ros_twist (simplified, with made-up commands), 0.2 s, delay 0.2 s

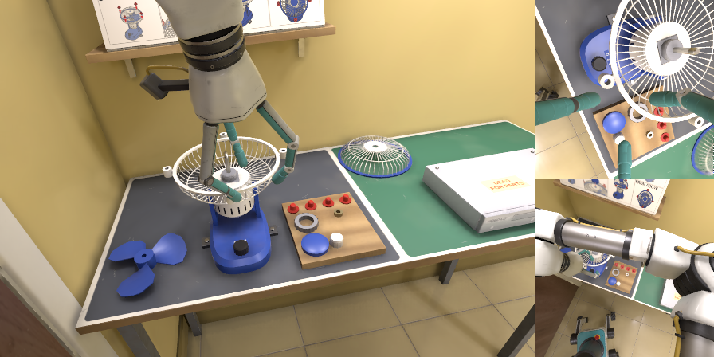R 510 -125 198, 22 -23 -95, 24 -93 28, 60, tips 0 -36 200, 32 18 200, -32 18 200. Base. Camera 182 63 454, 69 -45 -57, -59 -80 -8

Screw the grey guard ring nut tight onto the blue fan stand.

twist: {linear: {x: 0.007, y: -0.151, z: -0.162}, angular: {x: 0.34, y: 0.09, z: -0.25}}
gripper: {position: 0.060}
thumb: {thumb_x: 0.000, thumb_y: 0.000, thumb_z: 0.000}
index: {index_x: 0.000, index_y: 0.000, index_z: 0.000}
middle: {middle_x: 0.000, middle_y: 0.000, middle_z: 0.000}
cmd_vel: {linear: {x: 0.000, y: 0.000}, angular: {z: 0.00}}
